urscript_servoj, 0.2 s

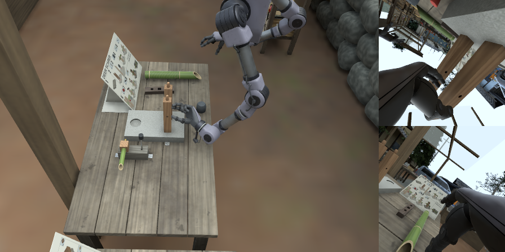R joints -60 9 115 -46 25 42, 199 -200 227, 52 24 -82, 74 34 58, 96, tips 15 -12 123, 26 105 124, 5 106 125, -11 40 66, -27 38 60. L joints -37 12 71 -11 75 -88, 235 337 194, 89 29 35, -31 95 2, 55, tips 15 -12 124, 24 -82 125, 5 -82 126, -11 -41 65, -27 -38 59. Torso joints 603. Base. Camera -110 1323 1327, 16 -62 -76, -95 -31 5
servoj([-1.0495, 0.1539, 2.0085, -0.7991, 0.4352, 0.7358]) # right
rq_move(0) # right
set_thumb([0.015, -0.012, 0.123]) # right
set_index([0.026, 0.105, 0.124]) # right
set_middle([0.005, 0.106, 0.125]) # right
set_ring([-0.011, 0.040, 0.066]) # right
set_little([-0.027, 0.038, 0.060]) # right
servoj([-0.6517, 0.2081, 1.2346, -0.1872, 1.3117, -1.5340]) # left
rq_move(110) # left
set_thumb([0.015, -0.012, 0.124]) # left
set_index([0.024, -0.082, 0.125]) # left
set_middle([0.005, -0.082, 0.126]) # left
set_ring([-0.011, -0.041, 0.065]) # left
set_little([-0.027, -0.038, 0.059]) # left
set_torso([0.603])
set_base([0.000, 0.000, 0.0000])

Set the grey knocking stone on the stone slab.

servoj([-1.0478, 0.1537, 2.0085, -0.8009, 0.4346, 0.7376]) # right
set_ring([-0.011, 0.040, 0.067]) # right
set_little([-0.027, 0.037, 0.060]) # right
servoj([-0.7044, 0.1985, 1.2702, -0.1897, 1.3281, -1.5522]) # left
set_index([0.023, -0.082, 0.125]) # left
set_ring([-0.012, -0.041, 0.066]) # left
